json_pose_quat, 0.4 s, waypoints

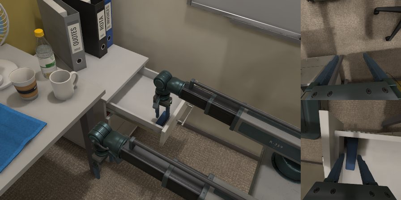R 619 -204 534, -10 -1 -99, 99 3 -10, 41. L 686 169 533, 0 -1 -100, 0 100 -1, 80. Camera 325 547 1476, 31 -62 -72, -86 -51 7
{"right": {"position": [0.619, -0.204, 0.534], "rotation": [0.035, -0.696, -0.716, 0.038], "gripper": 0.041}, "left": {"position": [0.686, 0.169, 0.533], "rotation": [0.000, 0.000, -1.000, 0.004], "gripper": 0.080}}

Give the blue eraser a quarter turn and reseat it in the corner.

{"right": {"position": [0.619, -0.204, 0.527]}, "left": {"position": [0.686, 0.169, 0.526]}}
